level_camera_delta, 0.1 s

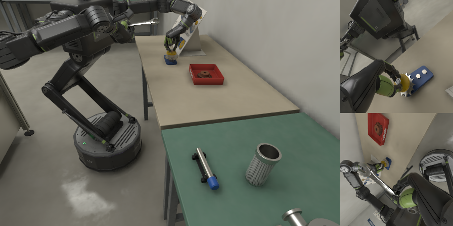R -166 221 892, 9 -15 99, 33 94 11, 1, tips 16 38 124, 24 55 126, 6 54 125, -10 43 55, -22 42 50. L 30 390 1103, 0 100 -2, 99 0 15, 12, tips 16 -33 125, 24 -62 126, 6 -60 125, -10 -43 56, -22 -42 51. Base. Camera 1325, 3 61 79, 100 -4 0

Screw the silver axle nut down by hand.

R500500499500500500499t501512496i497490496m500495498r500500500l500500500 L499499499501529500488t500497499i499502499m500501499r500501500l500500500 B500500500
